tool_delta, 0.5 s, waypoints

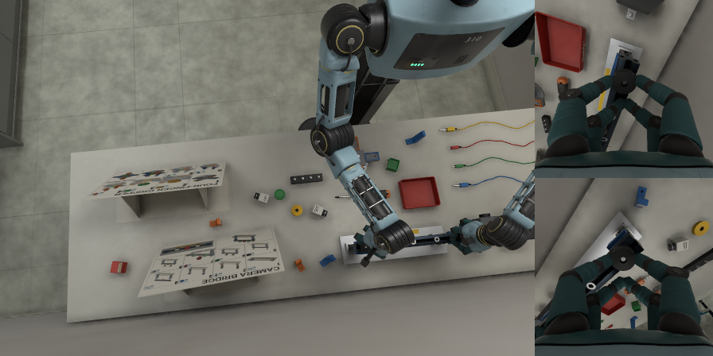R 325 1108 66, 0 100 0, -78 0 63, 24, tips 18 -20 130, 19 20 131, -19 5 130, -19 -5 130. L 604 1108 77, -1 100 0, 38 1 -92, 24, tips 20 20 130, 19 -20 131, -19 -3 131, -19 6 130. Base. Camera 1315, 1 97 24, 100 -1 0

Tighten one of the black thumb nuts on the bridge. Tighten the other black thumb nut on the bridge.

R500499500500500505484t501522491i498465480m500470478r500530479 L501499500500500506484t498477490i504536479m500533475r500468477 B500500500
